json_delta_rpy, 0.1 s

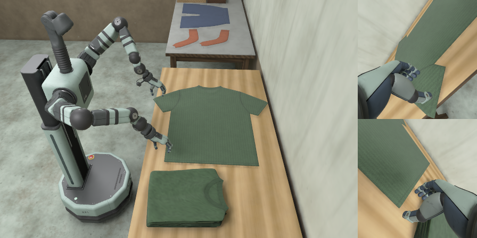R 569 -259 96, 0 0 -100, 100 0 0, 51, tips 13 8 105, 18 72 105, 3 73 105, -10 73 102. L 492 186 99, 0 0 -100, -100 0 0, 51, tips 13 -8 105, 18 -72 105, 4 -73 105, -10 -73 102. Base. Camera 727 -1228 1188, -5 74 -67, 100 6 -1

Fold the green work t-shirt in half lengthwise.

{"right": {"position": {"x": 6.8, "y": 3.5, "z": -10.1}, "grip": 0.66}, "left": {"position": {"x": 2.7, "y": 8.2, "z": -10.9}, "grip": 0.66}}
